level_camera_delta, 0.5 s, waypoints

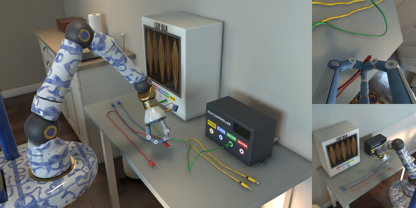R 3 680 985, 31 81 -50, -50 -30 -81, 1, tips 0 -10 132, 5 3 130, -8 6 133. Base. Camera 758, -2 46 89, 100 5 0

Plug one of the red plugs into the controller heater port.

R588493463497435496499t500510494i491495494m512492490
